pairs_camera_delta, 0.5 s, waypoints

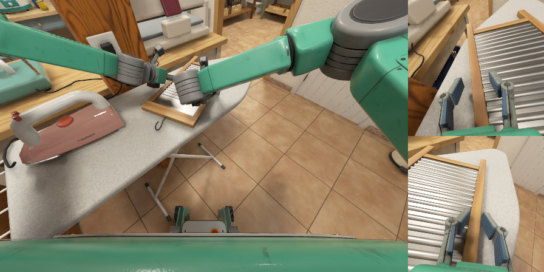R 35 -189 552, 33 -29 90, 91 34 -23, 23. L -145 -257 595, 34 -28 90, 91 34 -24, 50. Base. Head 0 55. Camera 498, 0 -57 -82

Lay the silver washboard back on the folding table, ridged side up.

R: position x=+1 y=+1 z=+2 rotation rx=-0.4 ry=+0.3 rz=-0.2 grip=-23 | L: position x=+0 y=+3 z=+5 rotation rx=+0.2 ry=+0.1 rz=+0.0 grip=-40 | base forward=+0 left=+0 turn_left=+0.0
